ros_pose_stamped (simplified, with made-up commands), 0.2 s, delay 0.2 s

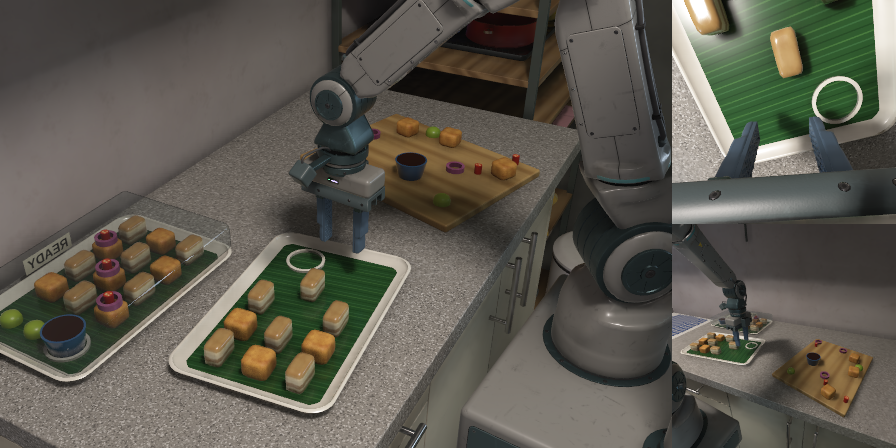R 437 79 73, 1 0 -100, 100 2 1, 46. Camera -81 850 682, 48 -70 -53, -82 -57 0
pose: {position: {x: 0.4366, y: 0.0787, z: 0.0727}, orientation: {x: 0.700, y: 0.714, z: 0.001, w: 0.004}}
gripper: {position: 0.0464}

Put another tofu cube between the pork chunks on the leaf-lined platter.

pose: {position: {x: 0.4163, y: -0.0240, z: 0.0728}, orientation: {x: 0.741, y: 0.671, z: -0.001, w: 0.004}}
gripper: {position: 0.0470}
